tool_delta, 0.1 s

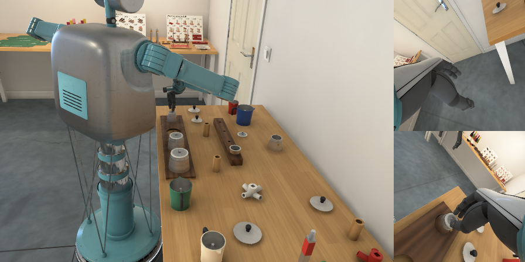R -98 644 1436, 0 100 0, -36 -1 93, 16, tips 15 28 124, 21 58 125, 4 60 125. L -453 634 1672, 0 100 0, -75 0 -66, 74, tips 15 -2 124, 21 -91 126, 4 -91 125. Base. Camera 1532, 2 48 88, 100 -5 0

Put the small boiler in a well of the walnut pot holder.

R476476483500500508531t500483501i500521501m500517501 L500500500500500500501t500501500i500500500m500500500 B500500500
